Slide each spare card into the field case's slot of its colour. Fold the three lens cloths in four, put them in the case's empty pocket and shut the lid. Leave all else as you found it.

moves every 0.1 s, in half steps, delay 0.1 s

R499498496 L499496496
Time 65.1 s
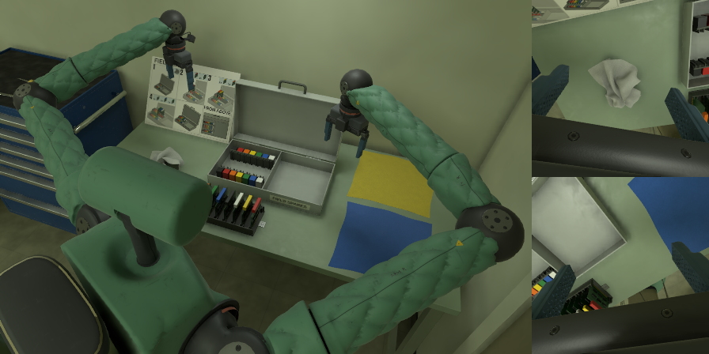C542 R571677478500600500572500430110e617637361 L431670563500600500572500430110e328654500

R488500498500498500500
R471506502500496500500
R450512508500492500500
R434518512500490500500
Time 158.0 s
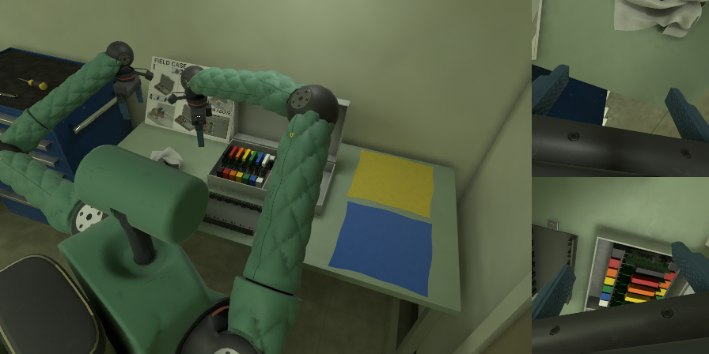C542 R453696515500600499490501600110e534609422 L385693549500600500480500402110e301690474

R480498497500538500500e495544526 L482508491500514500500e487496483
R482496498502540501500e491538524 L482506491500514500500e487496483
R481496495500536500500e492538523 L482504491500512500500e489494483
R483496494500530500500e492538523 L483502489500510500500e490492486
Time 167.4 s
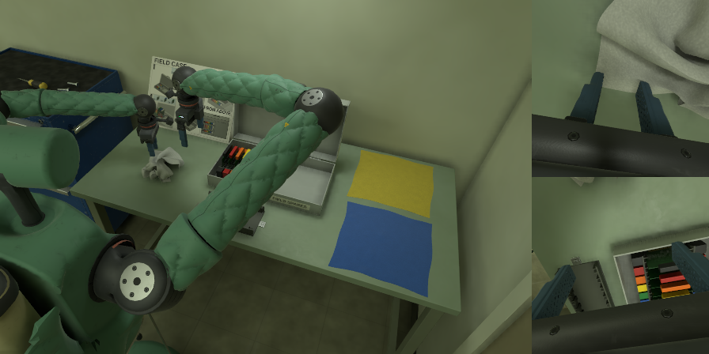C542 R446696515500600499534501594110e538616432 L397741546500600499498499400038e274673522

hold
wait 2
L501498496
L501500496
L501502498
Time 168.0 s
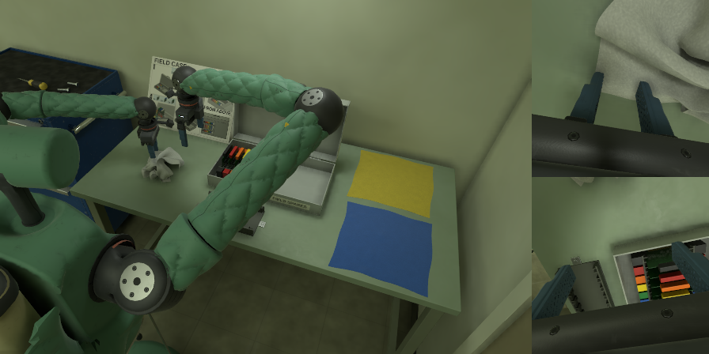C542 R446696515500600499534501594110e538616432 L397743546500600500498500400038e274674522

L501504498
L501504498
L501504496
L501504498
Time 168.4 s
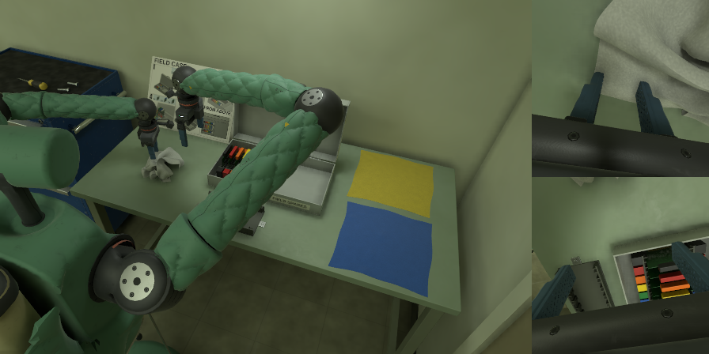C542 R446696515500600499534501594110e538616432 L397744546500600500498500400038e274675522

hold
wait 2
L501502498500500500490
L501502498500500500490
L501502498500500500490
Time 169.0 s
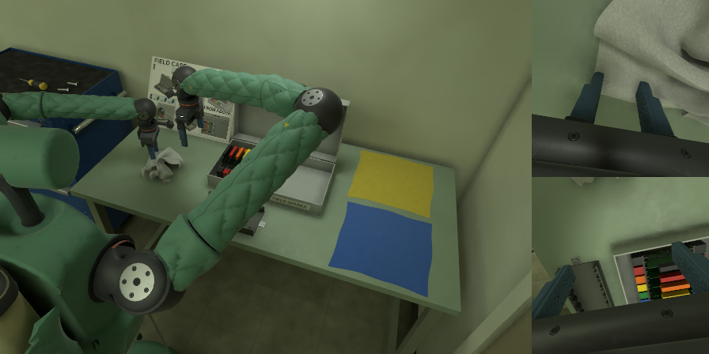C542 R446696515500600499534501594110e538616432 L397744546500600500498500400038e274675522

L501502496500500500490
L501502496500500500490
L501502496500500500490
L501502498500500500491
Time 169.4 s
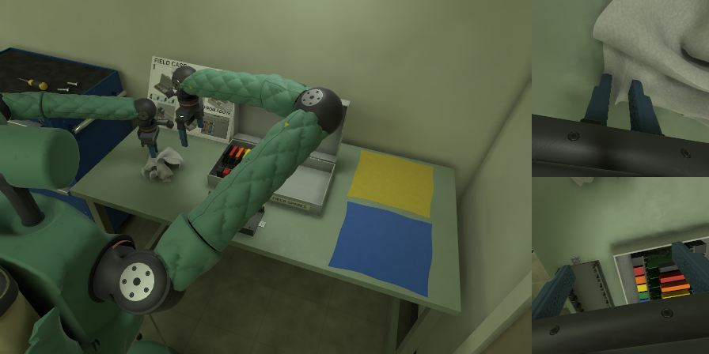C542 R446696515500600499534501594110e538616432 L397744546500600500498500400019e274675522

L501502498500500500491
L501502498500500500495
L501502498500500500495
hold
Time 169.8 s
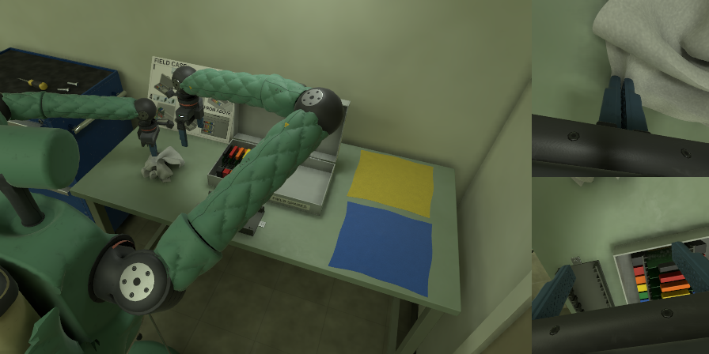C542 R446696515500600499534501594110e538616432 L397744547500600500498500400002e274675522

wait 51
R501498498501500503500 L499490496
R499498497502500505500 L500474494
R499496496503500510500 L501456492502500501500
R498494495504500512500 L501442492e506476502
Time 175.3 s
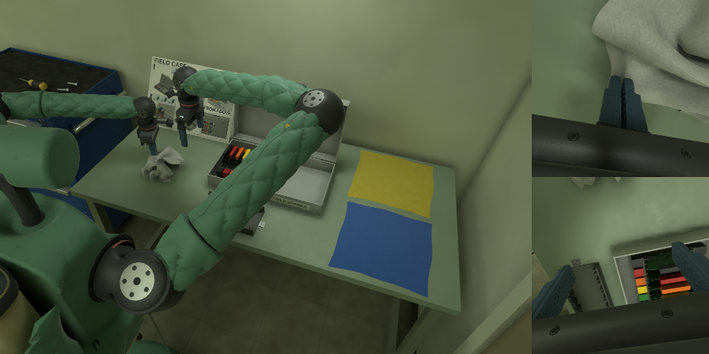C542 R446696515498600500534501594110e539616432 L397742546500600500498500400002e274675522

R497496497506500513500 L501434492e504474501
R497496497506500513500 L501428492e504474501
R497498497505500515500 L500430489e510474501
R496496499505500515500 L499428491
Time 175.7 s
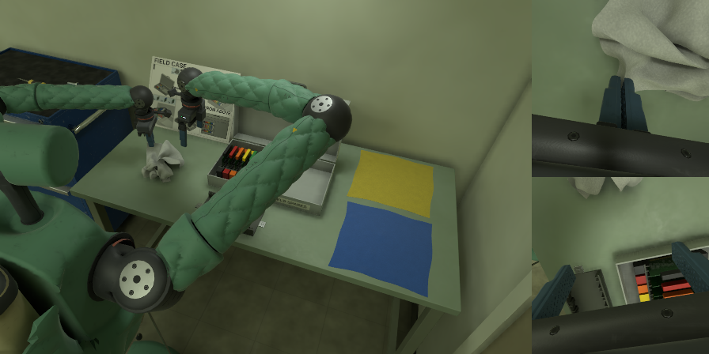C542 R445695515489599504534500594110e543619429 L397729545500600500498500400002e273669521

R497498497505500515500 L501428492
R496494499505500515500 L501426492
R497496497505500515500 L500428489
R496498499505500515500 L500428489499502502500
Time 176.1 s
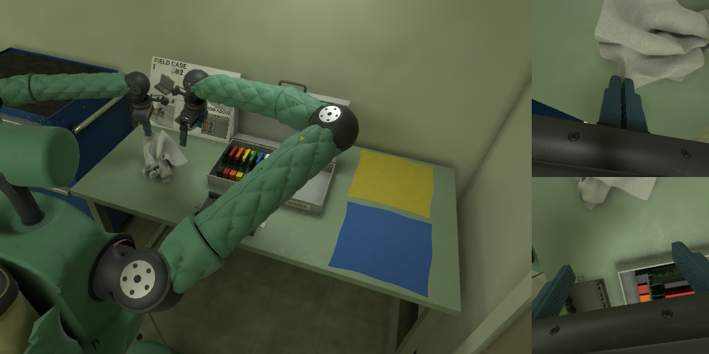C542 R444695515479597507534500594110e548623426 L397714544500600500498500400002e273663520

R497496497505500515500 L500428489500504500500e513470500
R497494497505500515500 L501430490500504500500
R495496496505500515500 L500428489500504500500
R495496496505500515500 L500430487499504502500
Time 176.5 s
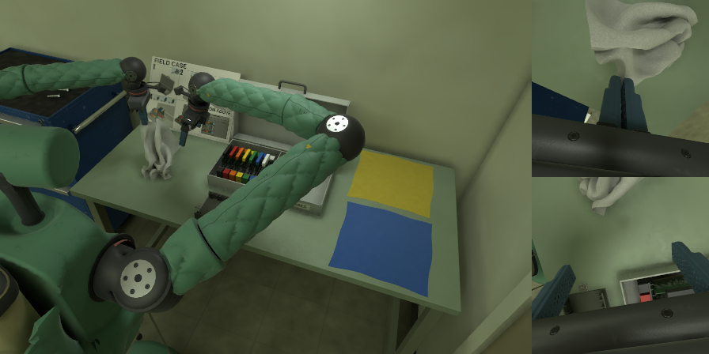C542 R443695515469594511534500594110e552628423 L397700542500600500496500400002e273657519

R496496499505500515500 L500428489500504500500
R496494499505500515500 L501430490500504500500e515472501
R496496499505502515500 L501430492
R497496497505500515500 L500428489500504500500
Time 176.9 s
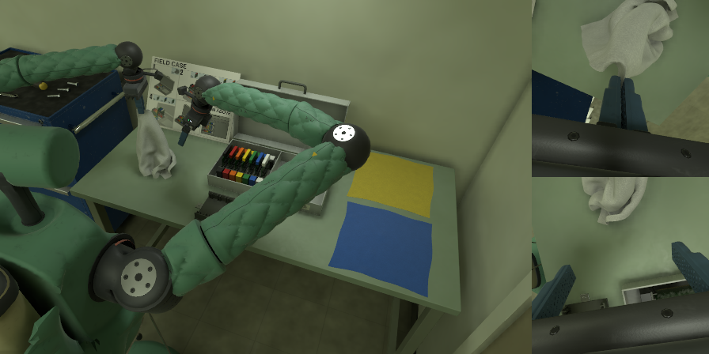C542 R442694515459590514534500594110e556633421 L396687540500600500493500400002e274651518

R497496497506500513500 L500428489500504500500
R497494497504500512500 L500430489500504500500
R495494496503500514500 L500430489e517472500
R494494498505500515500 L500430489500504500500e515470499
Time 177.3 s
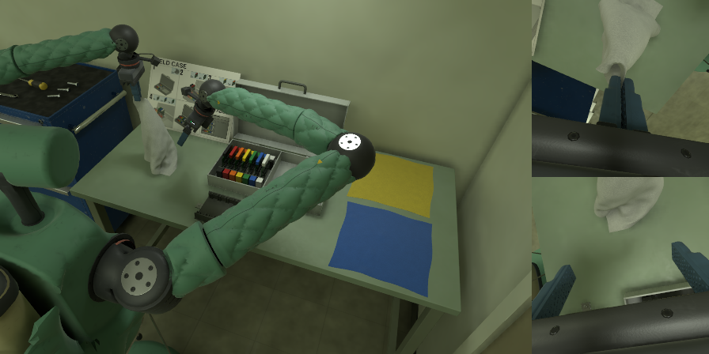C542 R442694515451586517534500594110e559637418 L396672539500600500490500400002e275645518

R497494497505500515500 L500428489e517472500
R497494497505500515500 L500428489500504500500e520470499
R496496499505500515500 L500430489502504501500e515450488
R496494499505500515500 L500428487502504501500e514444486
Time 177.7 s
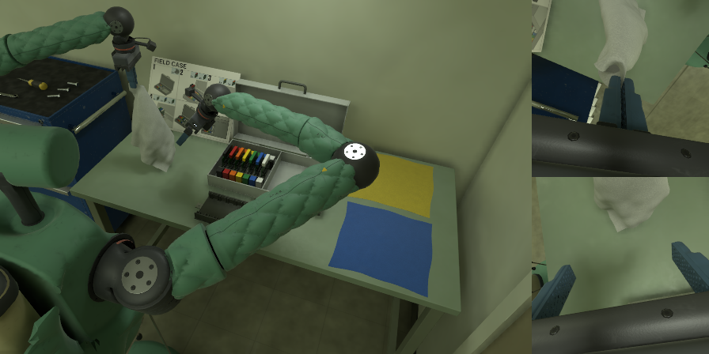C542 R441693515443579520534500594110e562642416 L396658537500600500488500401002e276638516

R497494497505500515500 L498426489500504500500e516456491
R495494496505500515500 L498428489e515452486
R494494498506500513500 L500432489500504500500e515446482
R494494498506500513500 L499430491e517450483
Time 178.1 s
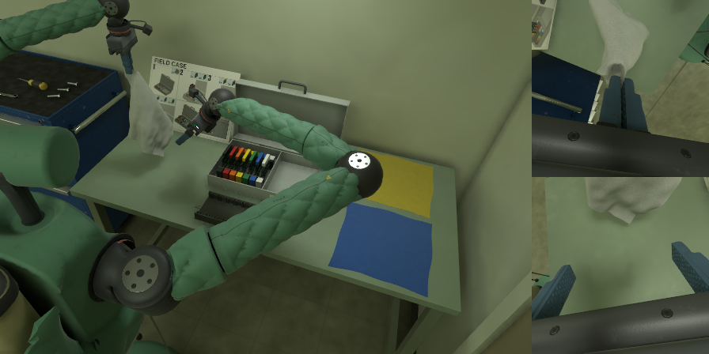C542 R440693515435572523534500594110e565648413 L396644535500600500486500401002e277627512

R497494497504500512500 L499436491500504500500e516456485
R497496497504500512500 L499444491e515456482
R496494499503500510500 L498456493e513466488
R496496499502500507500 L498466493
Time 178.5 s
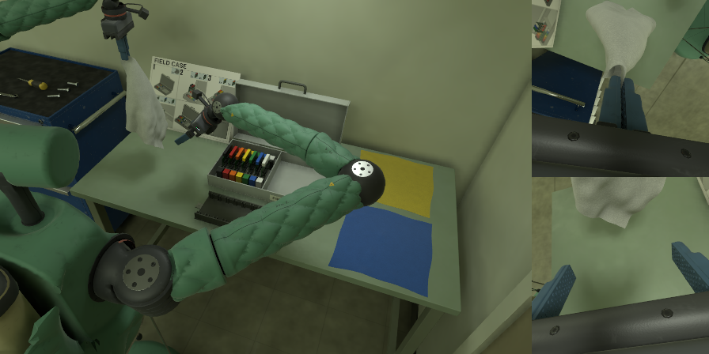C542 R439692515429566526534500594110e567652411 L396632534500600500483500401002e279616507

L498482495500502500500
L499494497
hold
hold
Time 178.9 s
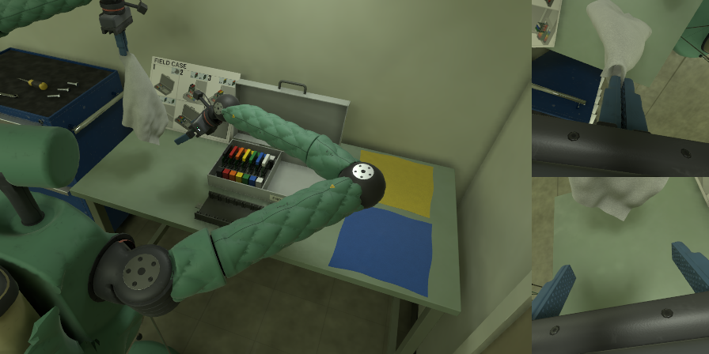C542 R439692515428564526534500594110e567654411 L396629533500600500482500402002e279613506

hold
hold
L497496497
R497498497
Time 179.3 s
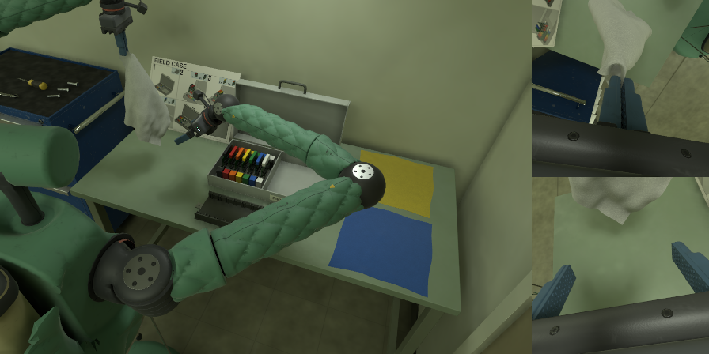C542 R439692515428564526534500594110e567654411 L396629533500600500482500402002e279613506

L497498497
L497498497
hold
hold
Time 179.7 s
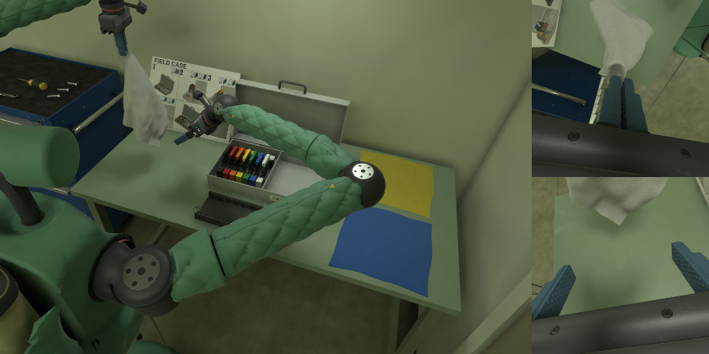C542 R439692515428564526534500594110e567654411 L395629533500600500482500402002e279613505

hold
hold
hold
hold
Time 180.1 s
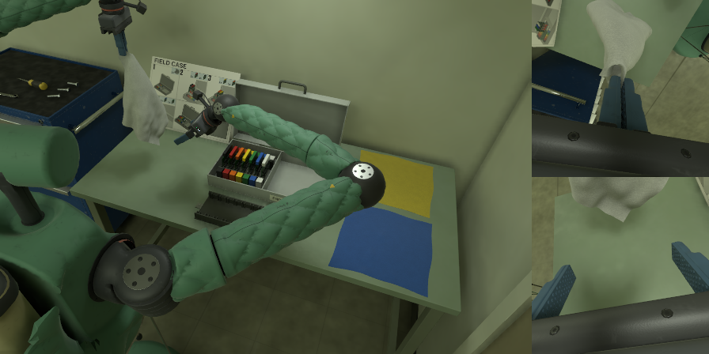C542 R439692515428564526534500594110e567654411 L395629533500600500482500402002e279613505

hold
hold
hold
hold
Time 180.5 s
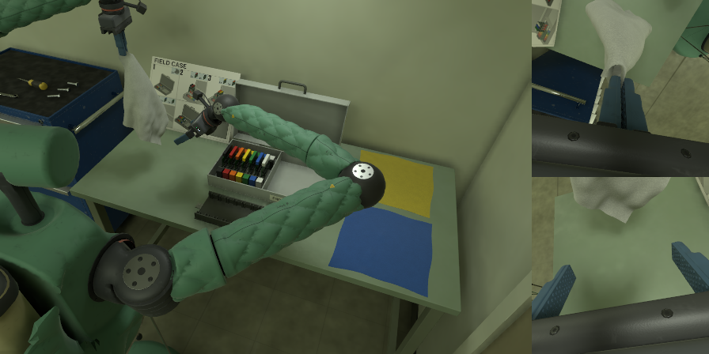C542 R439692515428564526534500594110e567654411 L395629533500600500482500402002e279613505

hold
hold
hold
hold
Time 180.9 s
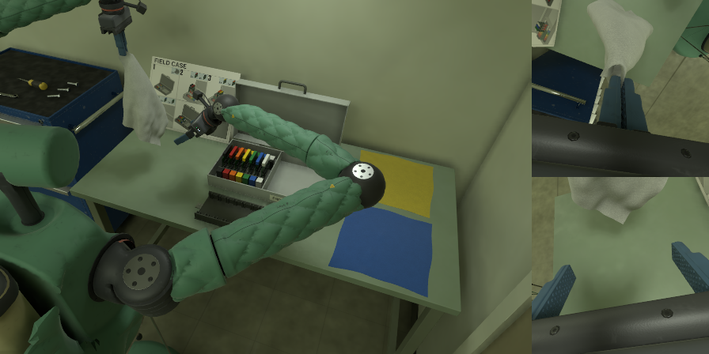C542 R439692515428564526534500594110e567654411 L395629533500600500482500402002e279613505

hold
hold
hold
hold
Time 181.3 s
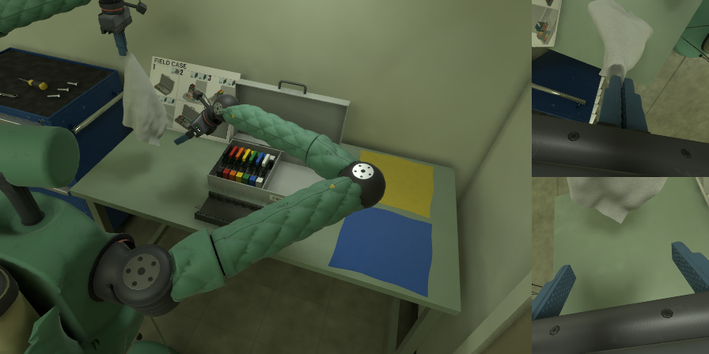C542 R439692515428564526534500594110e567654411 L395629533500600500482500402002e279613505

hold
hold
hold
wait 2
L499498497500506500500
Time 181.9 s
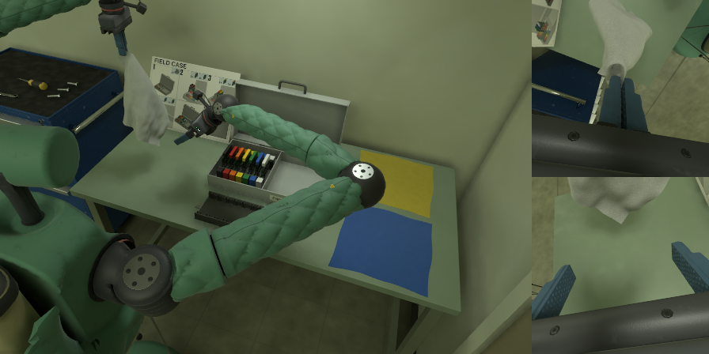C542 R439692515428564526534500594110e567654411 L395629533500600500482500402002e279613505

L499498497500514500500
L499498497500522500500e512506508
L499496497500528500500e508496501
L499496497502532501500e506486494
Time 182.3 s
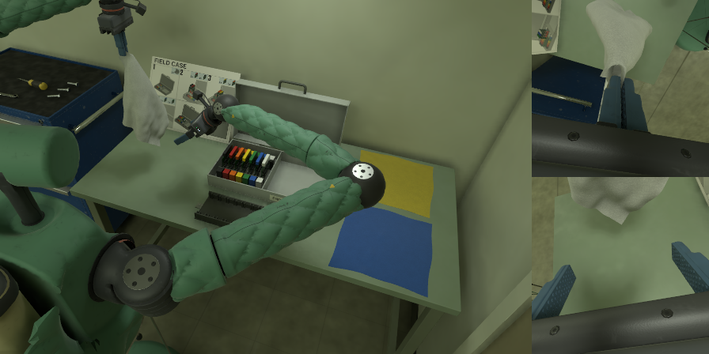C542 R439692515428564526534500594110e567654411 L395629533500600500472500404002e279614506

L499496497502534501500
L501496496500534500500
L501498498498534499500e512514515
L500498500500534500500
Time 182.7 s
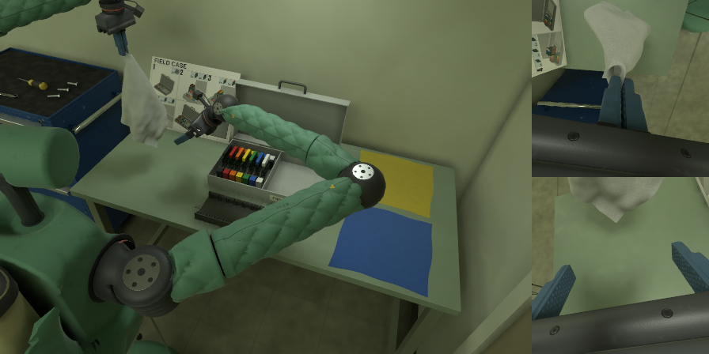C542 R439692515428564526534500594110e567654411 L396629533499600500450500414002e279613505

L499498497501534498500
L499498496501534498500e509512512
L497496497500534500500e508498503
L499496497500534500500e508486496
